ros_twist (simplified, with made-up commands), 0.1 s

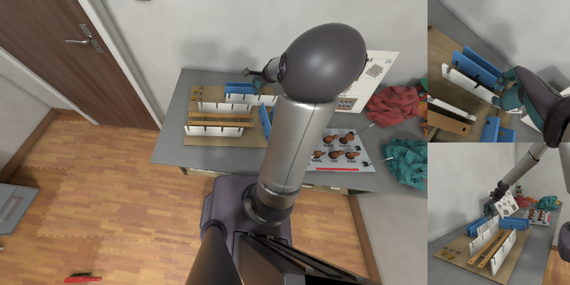R 604 30 123, 0 0 -100, 100 8 0, 20, tips 15 30 125, 23 64 126, 6 64 125, -10 40 66, -22 39 59. Base. Camera 4 163 671, 44 6 -90, 14 -99 0

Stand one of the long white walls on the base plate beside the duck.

twist: {linear: {x: 0.001, y: 0.005, z: -0.003}, angular: {x: 0.00, y: 0.00, z: 0.00}}
gripper: {position: 0.020}
thumb: {thumb_x: 0.000, thumb_y: 0.000, thumb_z: 0.000}
index: {index_x: 0.000, index_y: 0.000, index_z: 0.000}
middle: {middle_x: 0.000, middle_y: 0.000, middle_z: 0.000}
ring: {ring_x: 0.000, ring_y: 0.000, ring_z: 0.000}
little: {little_x: 0.000, little_y: 0.000, little_z: 0.000}
cmd_vel: {linear: {x: 0.000, y: 0.000}, angular: {z: 0.00}}
